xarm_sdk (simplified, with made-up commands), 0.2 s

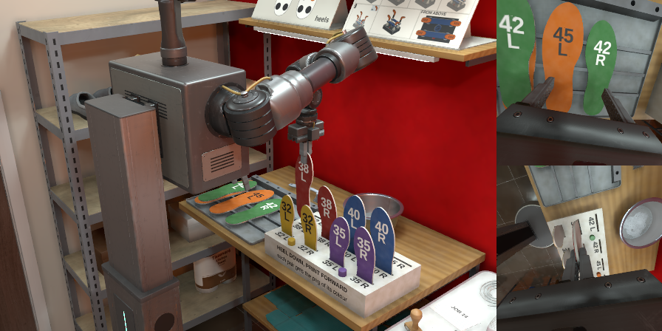R 489 -21 1057, 0 1 -100, 100 -7 0, 4. L 501 329 854, 20 -14 -97, -18 -98 10, 90. Base. Camera -682 -1155 1722, 59 71 -39, 76 -65 -4
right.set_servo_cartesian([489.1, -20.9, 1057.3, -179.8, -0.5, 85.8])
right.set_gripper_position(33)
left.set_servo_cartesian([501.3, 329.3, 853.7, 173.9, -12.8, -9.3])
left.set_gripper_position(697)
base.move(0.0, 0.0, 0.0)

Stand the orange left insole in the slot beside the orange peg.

right.set_servo_cartesian([490.0, -25.8, 1047.1, -180.0, -0.2, 86.0])
right.set_gripper_position(2)
left.set_servo_cartesian([503.0, 350.5, 838.8, 177.0, -6.1, -4.8])
